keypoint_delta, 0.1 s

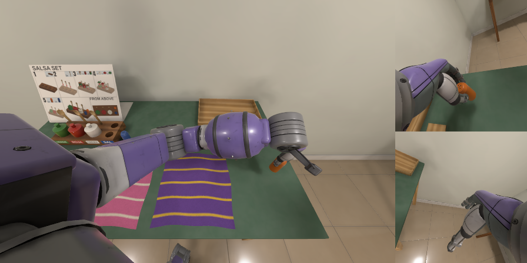R 572 223 58, 0 100 0, 47 0 88, 96, tips 15 -12 123, 21 106 124, 4 106 125, -13 107 122. L 289 406 230, 1 100 1, -87 1 -50, 27, tips 15 -25 124, 24 -67 125, 6 -67 125, -10 -42 56. Base. Head 28 48. Camera 536, 0 74 67, 100 0 0

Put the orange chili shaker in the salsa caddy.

R500501500 L472471516514500506486500494t501486497i499507498m500506498r500500500 B500500500
